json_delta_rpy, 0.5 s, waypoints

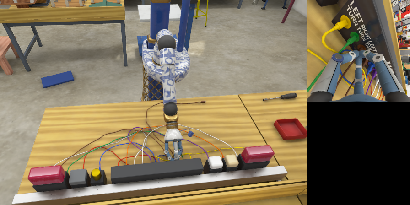R 811 -57 56, 85 -1 -53, 26 -87 43, 1, tips 0 -7 146, 5 4 146, -11 6 147. Base. Camera 1290 -248 962, -69 11 -72, 13 99 2

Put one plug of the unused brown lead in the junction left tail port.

{"arm": {"position": {"x": -19.8, "y": 2.6, "z": 20.0}, "rotation": {"roll": 0.0, "pitch": 0.0, "yaw": -0.4}, "grip": 0.23, "thumb": {"thumb_x": 0.0, "thumb_y": -17.2, "thumb_z": 0.5}, "index": {"index_x": 16.7, "index_y": 8.1, "index_z": 0.9}, "middle": {"middle_x": -11.0, "middle_y": 6.9, "middle_z": -0.9}}, "base": {"forward": 0.0, "left": 0.1, "turn_left": 0.0}}
